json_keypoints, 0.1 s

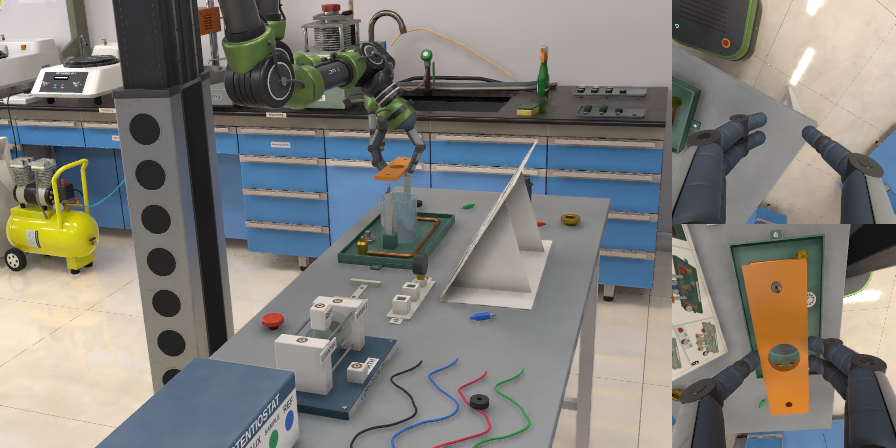R 340 165 178, 0 0 -100, -98 19 0, 46, tips 0 -32 145, 12 31 147, -12 31 146. L 246 518 149, 0 0 -100, -22 98 0, 38, tips 0 29 145, 12 -27 146, -12 -27 147. Base. Camera 541 -1614 651, -18 93 -32, 98 17 -5
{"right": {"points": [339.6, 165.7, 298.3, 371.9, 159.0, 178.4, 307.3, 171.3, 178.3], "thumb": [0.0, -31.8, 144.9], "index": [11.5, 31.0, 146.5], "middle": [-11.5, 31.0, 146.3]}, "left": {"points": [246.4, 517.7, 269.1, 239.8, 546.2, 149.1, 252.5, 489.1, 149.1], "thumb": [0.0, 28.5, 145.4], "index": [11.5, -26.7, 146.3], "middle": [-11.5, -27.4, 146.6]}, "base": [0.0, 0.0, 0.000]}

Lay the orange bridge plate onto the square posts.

{"right": {"points": [340.3, 163.3, 288.7, 365.7, 158.9, 168.7, 315.5, 169.0, 168.7], "thumb": [0.0, -16.8, 141.3], "index": [11.5, 18.2, 143.6], "middle": [-11.5, 19.2, 143.4]}, "left": {"points": [246.3, 517.2, 269.5, 239.7, 545.6, 149.5, 252.4, 488.8, 149.5], "thumb": [0.0, 28.8, 145.3], "index": [11.5, -26.0, 146.3], "middle": [-11.5, -27.0, 146.7]}}
